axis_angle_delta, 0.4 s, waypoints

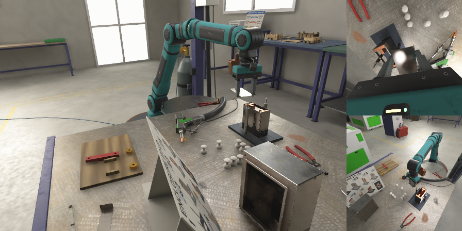R 880 224 230, -1 0 -100, -9 -100 1, 58. Camera 1716 -324 562, -88 24 -40, 28 96 -5

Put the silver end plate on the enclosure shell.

position: -0.4 9.3 -4.3; rotation: 0.05 0.02 1.00 11.5; gripper: 4.8
